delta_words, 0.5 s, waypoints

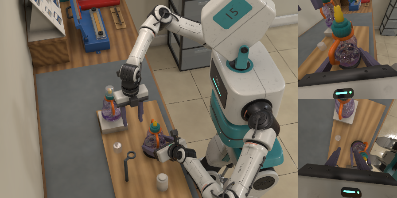R -82 1329 1234, 1 100 0, 94 -1 35, 56. L 7 1480 1239, -47 53 70, 83 0 56, 93. Camera 1533, -1 70 72, 100 1 0

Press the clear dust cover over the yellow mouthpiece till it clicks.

R left 72 down 127 tipleft 1 L right 0 tipaway 0 close 14
